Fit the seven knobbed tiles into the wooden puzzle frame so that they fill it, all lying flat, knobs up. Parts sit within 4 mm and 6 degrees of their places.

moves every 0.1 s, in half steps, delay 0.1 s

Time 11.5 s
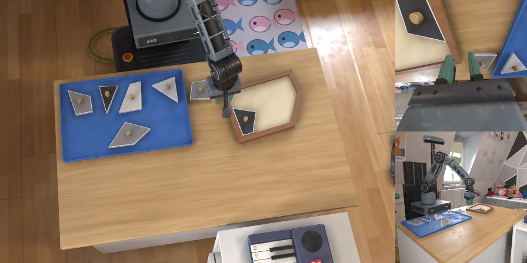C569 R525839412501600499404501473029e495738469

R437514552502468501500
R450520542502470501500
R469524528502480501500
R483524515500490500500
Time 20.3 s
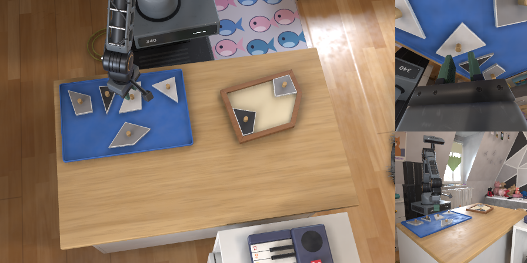C569 R449840415500600500451500413029e467732476

R397502488500492500500
R398504486500492500500
R408510489501492503500
R423514492501492503500
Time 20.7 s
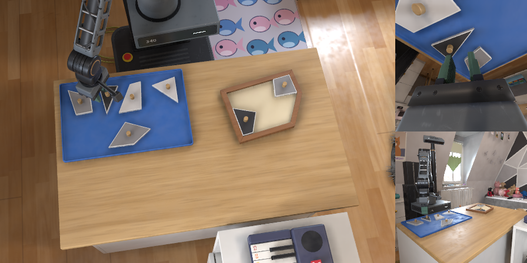C569 R426840412501600500457500410029e458736472

R446520492499494502500
R468524494499496502500
R488516497
hold
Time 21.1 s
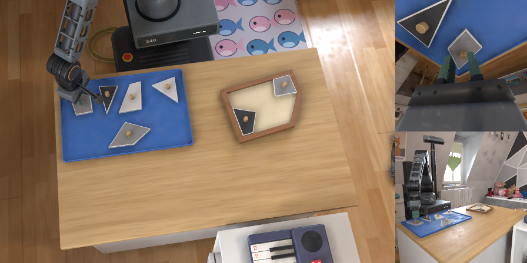C569 R413844411500600500462500408029e451740468

hold
R502502501
hold
R500508500
R499522497
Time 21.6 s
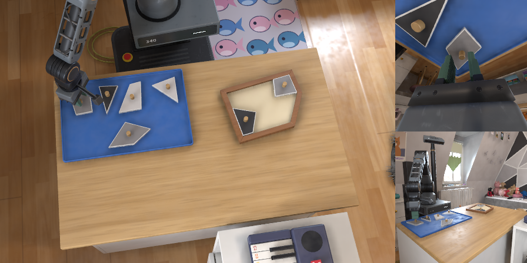C569 R413844411500600500462500408029e450740467

R499530497
R500530500
R502522501500500500471
R502512501
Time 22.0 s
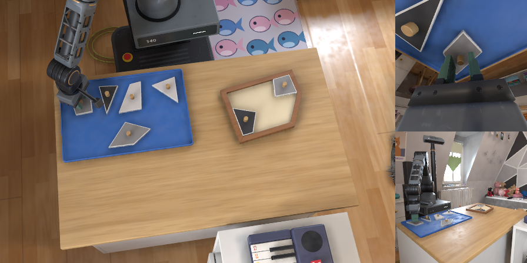C569 R412849411500600500462500408029e449743465

hold
R502502501
hold
hold
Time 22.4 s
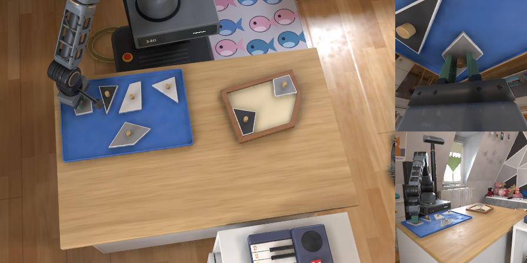C569 R412851411500600500462500408020e448743464

hold
hold
hold
R503490499
R504478500500502500500
